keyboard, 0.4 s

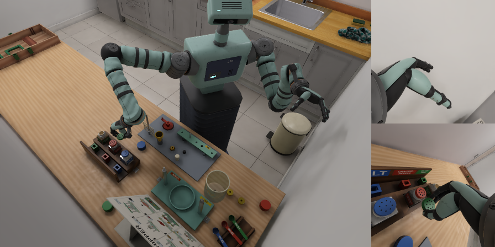R -292 887 630, 0 100 1, -96 0 27, 28, tips 12 19 104, 18 60 105, 3 59 105. L 421 557 498, -48 13 -87, -86 11 49, 81, tips 13 10 103, 18 -89 104, 3 -89 105. Base. Camera 1896, 2 78 63, 100 -2 0

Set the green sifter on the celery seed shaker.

R> a79 r10 w30 q8 x15
